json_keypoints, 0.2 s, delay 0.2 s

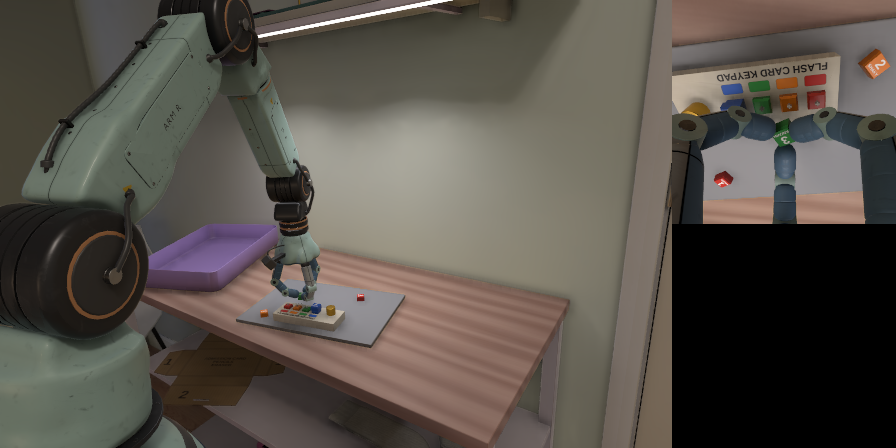R 462 155 49, 1 -1 -100, 43 90 -1, 15, tips 0 -16 133, 12 6 132, -14 9 133. Base. Camera -174 -452 476, 75 59 -29, 60 -80 -7
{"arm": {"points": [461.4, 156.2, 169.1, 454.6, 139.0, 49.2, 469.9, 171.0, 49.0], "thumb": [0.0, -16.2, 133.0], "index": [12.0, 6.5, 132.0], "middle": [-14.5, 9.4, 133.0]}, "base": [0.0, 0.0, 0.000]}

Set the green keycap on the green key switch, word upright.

{"arm": {"points": [448.2, 135.1, 169.5, 441.9, 126.5, 49.5, 456.3, 141.4, 49.5], "thumb": [0.0, -12.4, 130.8], "index": [8.8, 4.8, 130.1], "middle": [-8.6, 4.5, 128.9]}}
